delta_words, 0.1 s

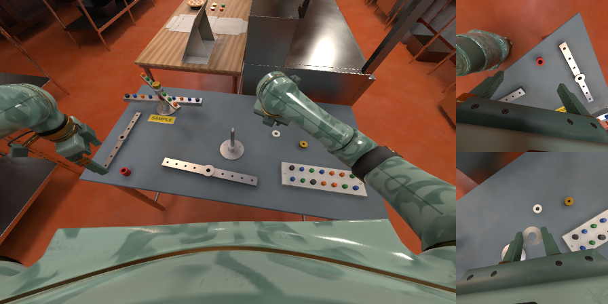R 158 424 386, 23 88 42, 88 0 -48, 37. L -403 430 241, 1 100 1, -52 0 85, 110. Base. Camera 617, 0 86 51, 100 0 0

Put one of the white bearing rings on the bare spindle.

R right 0 close 10 L right 0 tipaway 0 B511546476
